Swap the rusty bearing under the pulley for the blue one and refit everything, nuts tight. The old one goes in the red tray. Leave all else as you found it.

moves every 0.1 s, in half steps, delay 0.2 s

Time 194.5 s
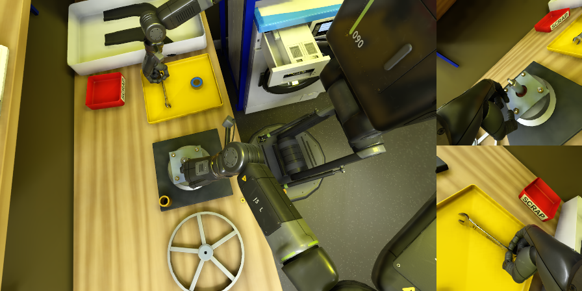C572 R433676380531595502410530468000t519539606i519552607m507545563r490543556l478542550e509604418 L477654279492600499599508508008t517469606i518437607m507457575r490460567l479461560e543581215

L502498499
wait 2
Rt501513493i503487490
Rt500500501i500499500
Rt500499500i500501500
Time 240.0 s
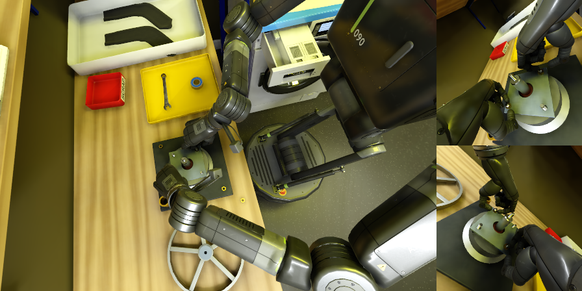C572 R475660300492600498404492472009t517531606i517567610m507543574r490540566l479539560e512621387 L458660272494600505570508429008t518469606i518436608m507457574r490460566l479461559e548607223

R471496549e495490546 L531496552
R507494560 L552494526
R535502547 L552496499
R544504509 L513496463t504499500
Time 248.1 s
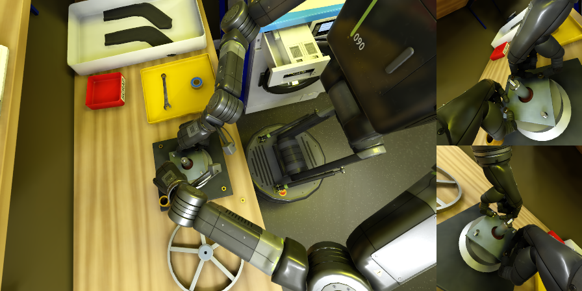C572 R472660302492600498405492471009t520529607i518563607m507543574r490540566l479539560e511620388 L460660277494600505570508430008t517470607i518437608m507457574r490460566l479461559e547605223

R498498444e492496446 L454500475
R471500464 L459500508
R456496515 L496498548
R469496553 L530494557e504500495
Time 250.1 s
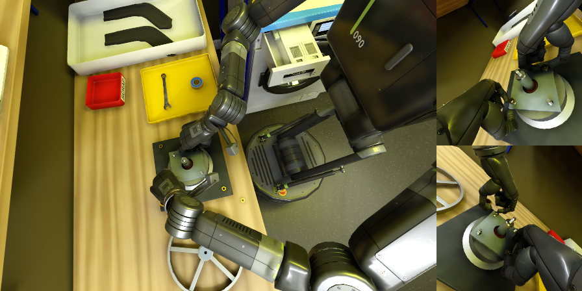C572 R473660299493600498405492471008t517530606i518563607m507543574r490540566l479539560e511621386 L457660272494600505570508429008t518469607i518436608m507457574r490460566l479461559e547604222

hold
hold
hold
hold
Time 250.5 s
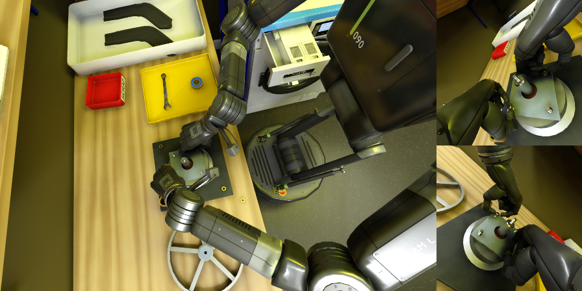C572 R473660299492600498405492471008t517530606i518563607m507543574r490540566l479539560e511621386 L458660274494600505571508430008t518469607i518437608m507457574r490460566l479461559e546603222

L484498499
L471498501
L492498523
L527498540
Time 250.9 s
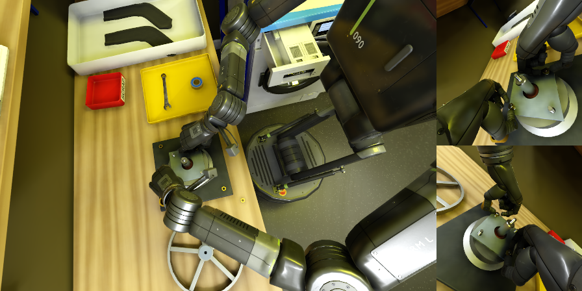C572 R473660299493600498405492471008t517530606i518563607m507543574r490540566l479539560e511621386 L455660274494600505571508430008t518469607i518437608m507457574r490460566l479461559e545603223

L549498523
L552498496t506499499
L517498465t506498499
L475496449t501499500
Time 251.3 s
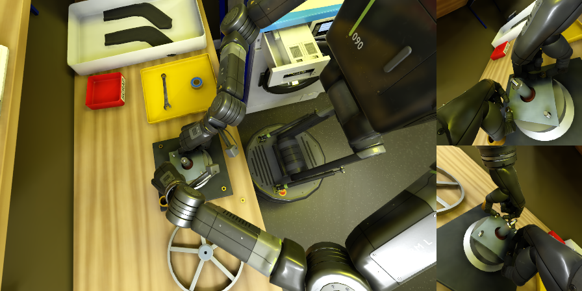C572 R473660298493600498405492471008t517530606i518563607m507543574r490540566l479539560e511621386 L458660276494600505571508430009t513471607i518437608m507457574r490460566l479461559e546604223

L449500475
L445498496
L482500533
L527500550
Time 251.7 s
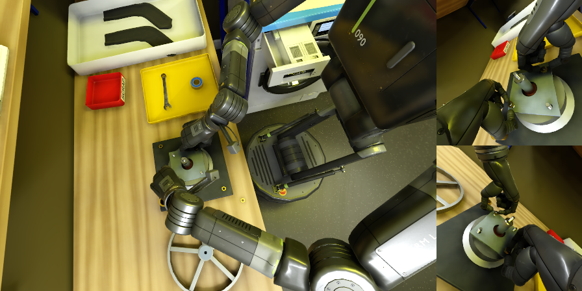C572 R474660300492600497405492471008t517530606i518563607m507543574r490540566l479539560e511621386 L456659272494600505570508429007t518469607i518437608m507457574r490460566l479461559e546604223

R504496502 L552496524e526500471
L555496497t505499499e533496463
L514496465t505498498
L473498450t501500499
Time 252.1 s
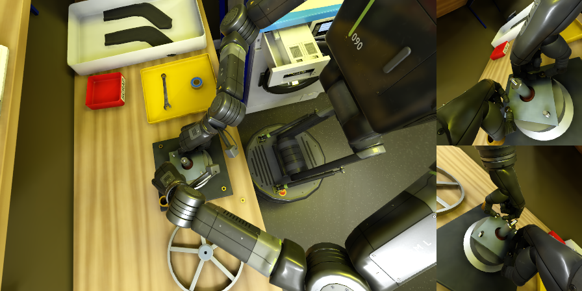C572 R473660298493600498405492471008t517530606i518563607m507543574r490540566l479539560e511621386 L460660276494600506570508429008t516470607i518437608m507457574r490460566l479461559e546604222

L449498475
L445498496t499500501
L480498530
L525502551
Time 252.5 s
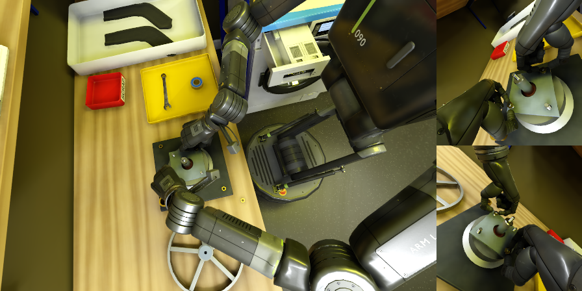C572 R473660300492600497405492471008t517530606i518563607m507543574r490540566l479539560e511621386 L456659272493600505570508429008t518469606i518437608m507457574r490460566l479461559e546603222

L552496524
L555496497t505499499
L515496466t506499498
L473496450t501500499
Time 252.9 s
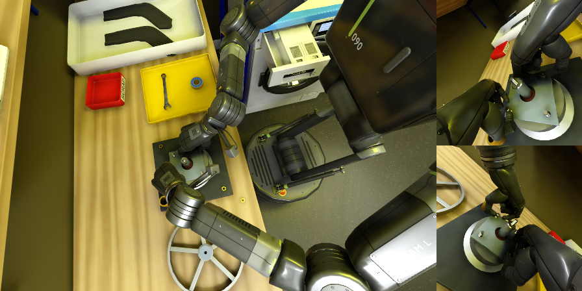C572 R473660298492600498405492471008t517530606i518563607m507543574r490540566l479539560e511621386 L460660276494600506570508429008t516470607i518437608m507457574r490460566l479461559e546603222

L449500475
L445498496
L479498525e479494518
L527502550e502498496
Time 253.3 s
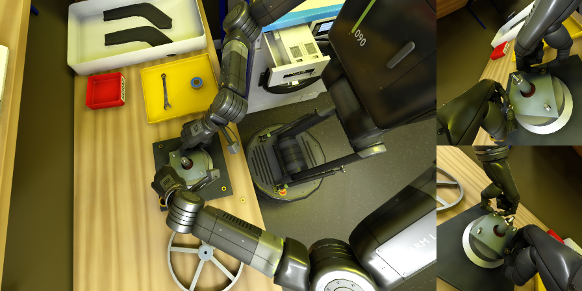C572 R474660300492600497405492471008t517530606i518563607m507543574r490540566l479539560e511621386 L458660274494600505569508428007t518469606i519437607m507457574r490460566l479461559e546604223

L551496525
L554496500
L523498471t507499500
L479498451
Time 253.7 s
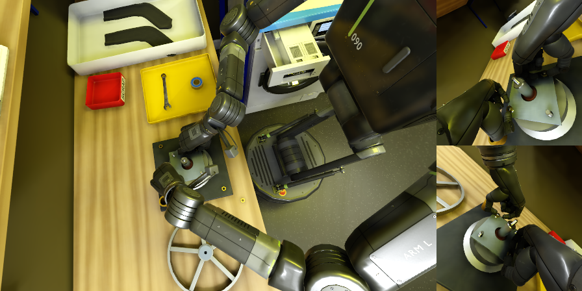C572 R473660298493600498405492471008t517530606i518563607m507543574r490540566l479539560e511621386 L459660276494600506570508429008t515470606i518437608m507457574r490460566l479461559e546602222

L468500477
L473498497
L483498500
hold
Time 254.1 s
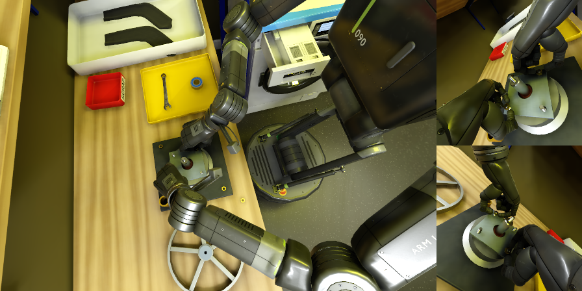C572 R474660300492600497405492471008t517530606i518563607m507543574r490540566l479539560e511621386 L460660275495600506569508428007t518469606i519437607m507457574r490460566l479461559e547603222

hold
hold
hold
hold
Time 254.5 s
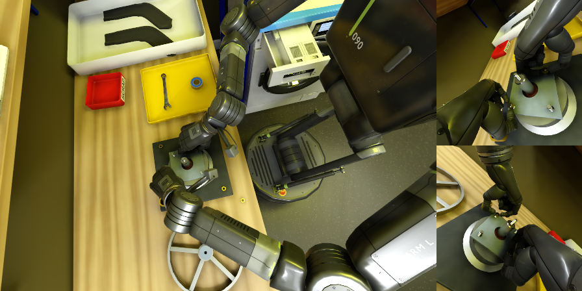C572 R472660298493600498405492471008t517530606i518563607m507543574r490540566l479539560e511621386 L457660273494600505571508430007t518469606i518437608m507457574r490460566l479461559e546603222

hold
L500500503
hold
L502498503
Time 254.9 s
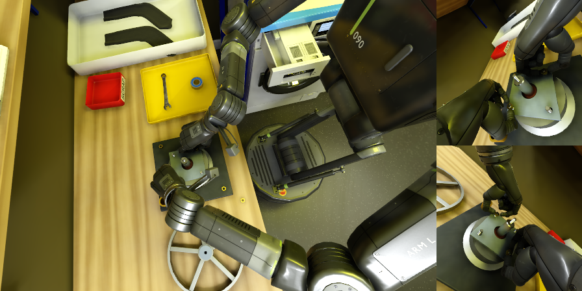C572 R473660299492600498405492471008t517530606i518563607m507543574r490540566l479539560e511621386 L457660274494600505571508430007t518469606i518437608m507457574r490460566l479461559e546603222

hold
hold
hold
R501502502500502500500 L501500502500504500500
R501506502500504500500 L501502502500508500500
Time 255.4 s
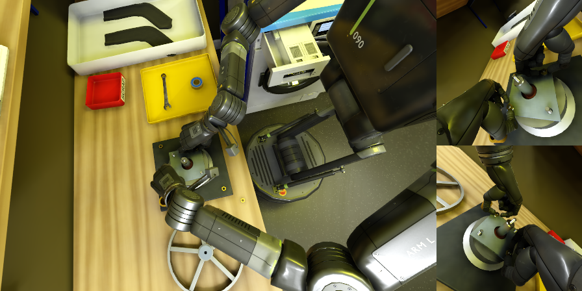C572 R473660299492600498405492471008t517530606i518563607m507543574r490540566l479539560e511621386 L457660274494600505571508430007t518469606i518437608m507457574r490460566l479461559e546603222

L502502503500510500500
L501502502500510500500
hold
hold
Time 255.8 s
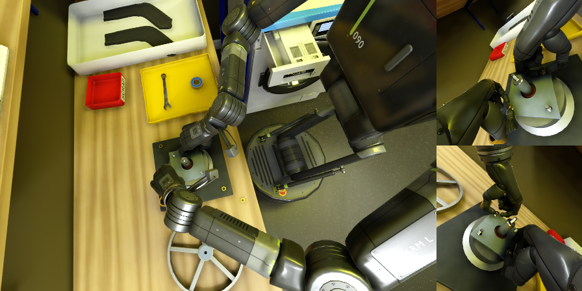C572 R473661299493600498404492472008t517530606i518563607m507543574r490540566l479539560e512621386 L457660275494600506567508427007t518469606i518437608m507457574r490460566l479461559e545603223

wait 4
L503496500
hold
hold
hold
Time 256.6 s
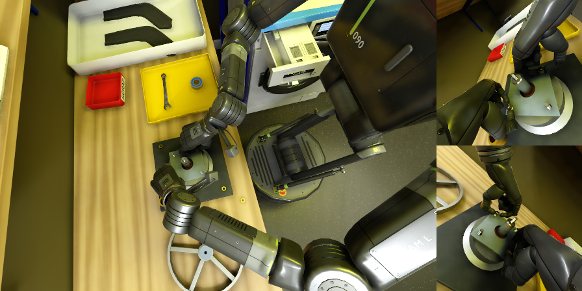C572 R473661299493600498404492472008t517530606i518563607m507543574r490540566l479539560e512621386 L457661274495600506565508425007t518469606i518437608m507457574r490460566l479461559e545603224

Rt500503500i500498500 Lt499498500i500503500
Rt500505500i500495500 Lt500496500i501505500
L501498502t500496500
Rt500499500i500495500 Lt500497500i500505500
Ri500499500 Lt500500499i500502499
Rt501503498i501497498m500500499r500500499l500500499 Lt501496497i501505497m500500498r500500498l500500498
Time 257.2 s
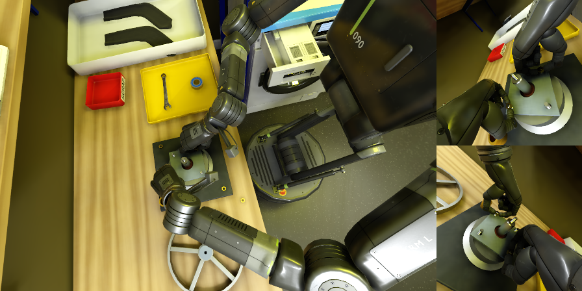C572 R473661299493600498404492472003t517533607i518559608m507543574r490540566l479539560e512621386 L458661274495600506566508425003t518466607i518441608m507457574r490460566l479461559e545603223

Rt501508496i501494496m500500497r500500497l501500497 Lt501492495i502508495m500500497r500500497l501500497
Rt501510495i501492495 Lt501491495i502508495m500500497r500500497
Rt501508496m500500497r500500497l501501497 Lt501491496i502509496m500500497r500500497l501499497
Rt501509496i501492496m500500497r500500497 Lm500500497r500500497
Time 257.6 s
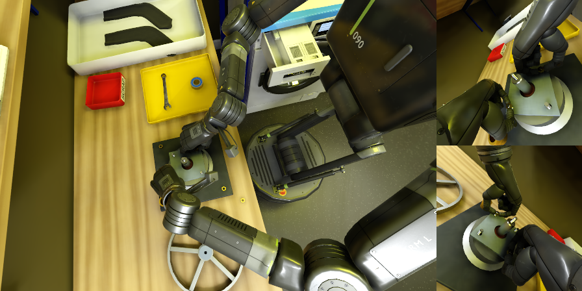C572 R473661299493600498404492472002t517534606i519558607m507543573r490540565l479539558e512621386 L457661274495600506566508425001t518466606i519442607m507456572r490460564l479461558e545603224

Rt501509497m500500497r500500497l500500498 Lm500500497r500500497l500500498
Rm500500497r500500497l500500498 Lt501491496i500509495m500500497r500500497l500500498
Rm500500497r500500497l500500498
Lm500500497r500499497l500499498
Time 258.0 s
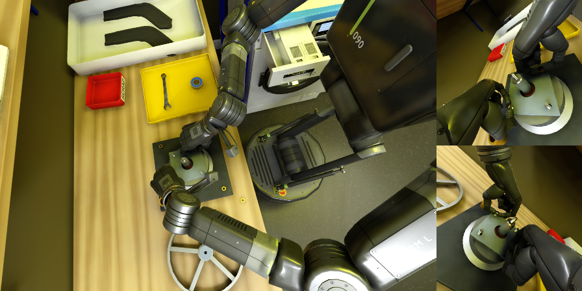C572 R473661299493600498404492472001t517535605i519557607m507543569r490540561l479540555e512621386 L457661274495600506566508425001t518465606i520443608m507456568r490460561l479460555e545603223

Rt502509496m500500497r500501498l500501498 L501496502
R501494502 L501494502
R501492502 L501492502m500499498r499499499l500499499
R501492502m500501498r499501499l500501499 L501490502
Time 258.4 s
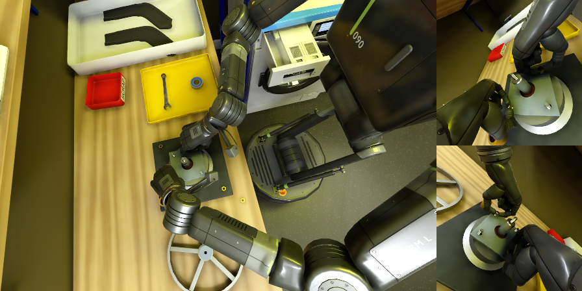C572 R473661299493600498404492472001t517535606i519557607m507543566r490540558l479540553e512621386 L457661274495600506565508425001t517465606i518443608m507456565r490459557l479460552e545603223

hold
R501494502 L501490502r500498499
R501492502m500501500r500502499 L501488502
R501490502 L503490500
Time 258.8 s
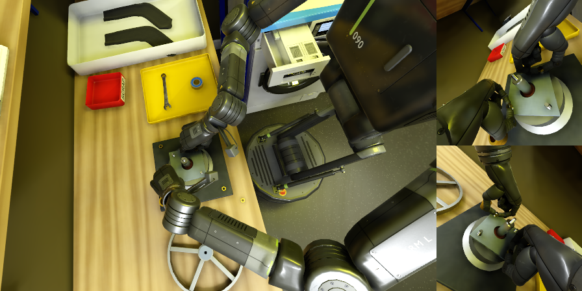C572 R473660299493600498404492472001t517535606i519557607m507544563r490541557l478542551e511621386 L457660274495600506565508425001t517465606i518443608m507455563r490458556l478459551e545603223

R501488502 L503490500
R501488502 L503488500
R501490502 L501490502
R501492502 L501492502
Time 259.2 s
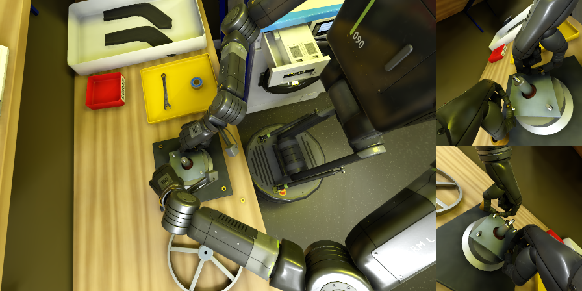C572 R473659299493600498404492472002t517535606i519557607m507545563r490543556l478542551e511621386 L457658274494600506566508425001t517465606i518443608m507455563r490457556l478459551e545602223

L501494502
hold
hold
hold
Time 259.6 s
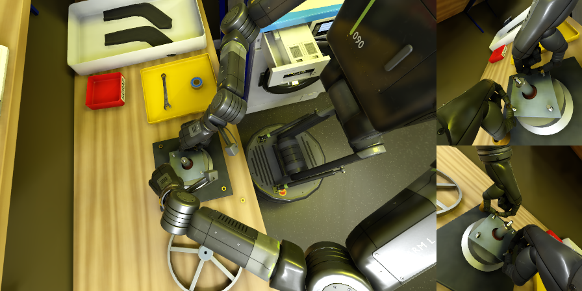C572 R473657299493600498404492472002t517535606i519557607m507545563r490543556l478542551e511620386 L457657274495600506566508425001t517465606i518443608m507455563r490457556l478459551e545602222

R498484504 L503484500
R493472508 L504472499500496500500
R479470515500502500500 L505468494500490500500
R468478524 L508478491500484500500
R455488533500504500500 L509488488500480500500e515488479
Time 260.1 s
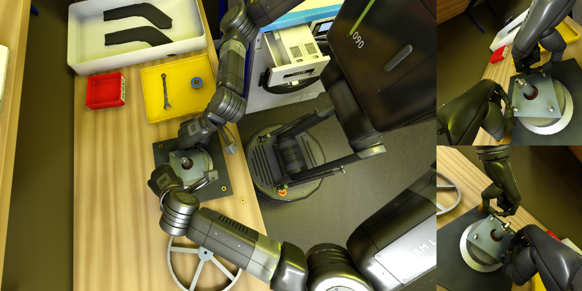C572 R472655299492600498404492472002t517535606i519557607m507545563r490543556l478542551e510619386 L458655274494600506566508425001t517465606i518443608m507455563r490457556l478459551e545601221

R449494538500504500500 L510494487500478500500
R445500540500504500500e489482526 L513498483500472500500
R445504540498504501500e491484524 L515498479500466500500
R455520533498504501500e497494520 L518500477500462500500
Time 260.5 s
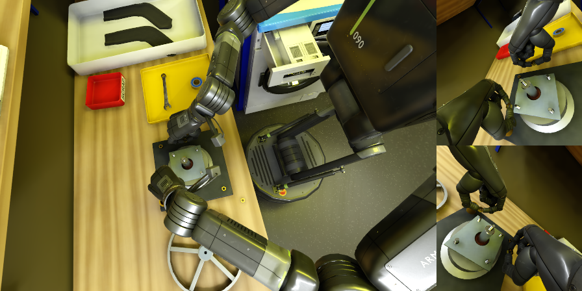C572 R464652305493600498404493474002t517535606i519557607m507545563r490543556l478542551e508617390 L459652271494600505575508435001t517465606i518443608m507455563r490457556l478459551e548599218

R467538527500504500500 L518498477500462500500
R482556516 L518498477500462500500
R493566508 L515496476500462500500
R501570502 L515498476500462500500
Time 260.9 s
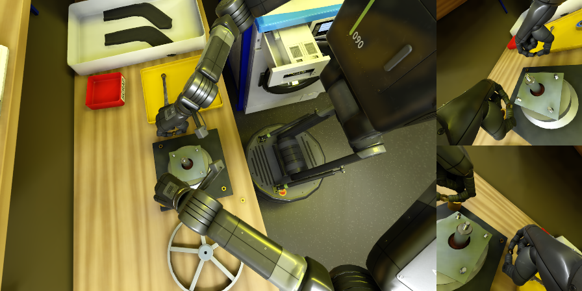C572 R454657312493600498403492477002t517535606i519557607m507545563r490543556l478542551e507615394 L462652267493600504589508455001t517465606i518443608m507455563r490457556l478459551e553599213

R503566500 L515498476500464500500
R503548500 L513500480500468500500
R501532502 L511504484498474501500
R501514502 L510522490498480501500
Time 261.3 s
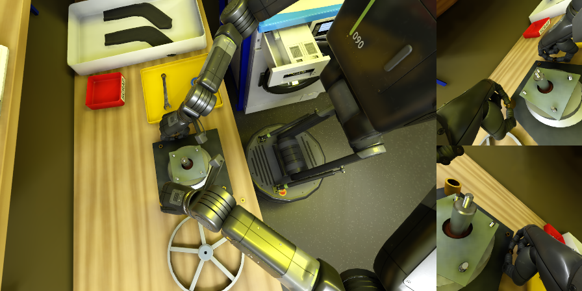C572 R453670312493600498403493477002t517535606i519557607m507545563r490543556l478542551e511620393 L465652262492600502597508479001t517465606i518443608m507455563r490457556l478459551e558602212

R501506502 L508540491500484500500
L505558496
L502566499500496500500e502522516
L501570502
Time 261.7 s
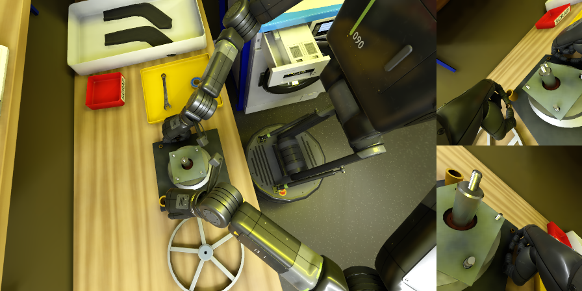C572 R453675312493600498403492477002t517535606i519557607m507545563r490543556l478542551e512621392 L466655259491600500599509493001t517465606i518443608m507455563r490457556l478459551e560605212

L501564502
L502548503
L503530500
R501498502 L501514502
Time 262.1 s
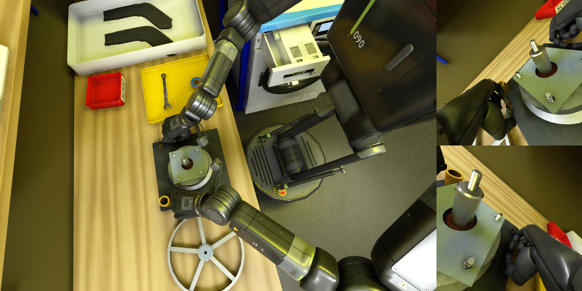C572 R453675312493600498403492477002t517535606i519557607m507545563r490543556l478542551e512621392 L466670258492600500600508496001t517465606i518443608m507455563r490457556l478459551e561610216

L501506502
hold
hold
hold
